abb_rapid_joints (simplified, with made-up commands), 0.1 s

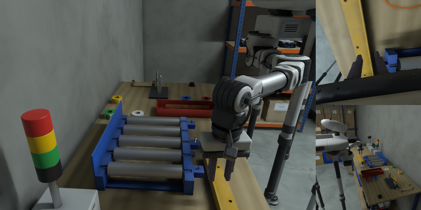R joints -85 96 93 51 84 91 124, 588 582 97, -1 0 -100, 100 0 -1, 30. Torso joints 646. Base. Camera 773 1018 500, -5 -91 -42, -100 5 1
MoveAbsJ [-84.5,95.6,93.2,50.9,83.7,91.4,123.7], v10, fine, tool0;
g_MoveTo 30.1;
Set_torso [646.4];
Set_base [0.0,0.0,0.0];

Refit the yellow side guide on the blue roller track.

MoveAbsJ [-85.0,95.0,93.5,51.9,84.4,90.3,126.8], v80, fine, tool0;
Set_base [-0.1,-0.1,0.0];
